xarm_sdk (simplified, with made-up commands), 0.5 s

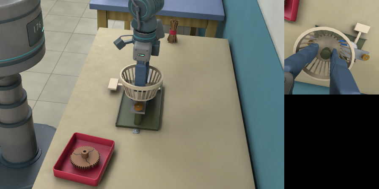R 575 -241 120, 0 -1 -100, 0 100 -1, 39. Camera 656 -1173 771, -7 80 -60, 99 12 5
arm.set_servo_cartesian([575.3, -240.8, 119.5, -179.7, 0.3, 179.7])
arm.set_gripper_position(364)

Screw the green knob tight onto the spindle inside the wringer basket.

arm.set_servo_cartesian([560.1, -251.3, 120.0, -180.0, 0.1, 248.0])
